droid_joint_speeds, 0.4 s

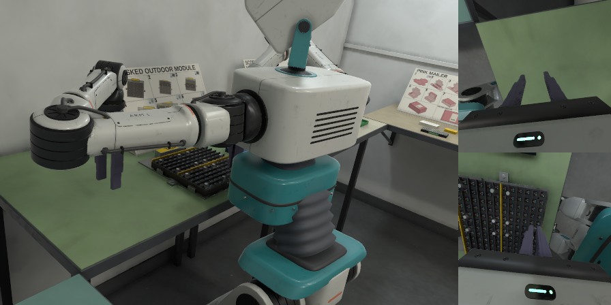R joints 114 17 -107 129 -77 69 9, 266 -37 67, 0 0 -100, -99 -14 0, 8. L joints 82 90 -74 133 96 -96 -38, 300 360 91, 0 0 -100, 99 14 0, 50. Torso joints 287. Base. Camera -501 755 551, 66 -65 -38, -66 -74 13

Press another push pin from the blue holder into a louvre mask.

[-0.02, -0.01, -0.02, 0.00, -0.03, -0.02, 0.01, 1.00, 0.00, 0.00, 0.00, 0.00, 0.00, 0.00, 0.00, 0.61, 0.000, 0.000, 0.000, 0.000]
